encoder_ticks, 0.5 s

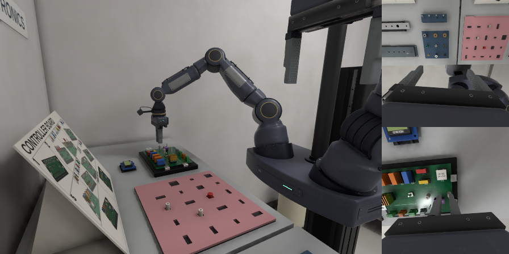R joints 29 34 7 80 -26 60 -18, 492 -442 70, 0 0 -100, 10 -99 0, 18. L joints -11 4 -4 81 -20 98 4, 392 289 358, 0 0 -100, 0 -100 0, 110. Torso joints 530. Base. Camera 686 510 347, -35 -91 -21, -94 35 1
2381,2440,2124,2959,1756,2726,1845,18,1926,2090,2002,2965,1822,3160,2098,110,530,0,0,2048

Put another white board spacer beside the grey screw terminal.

2222,2436,2123,3034,1735,2719,2032,28,1926,2090,2002,2965,1822,3160,2098,110,530,0,0,2048
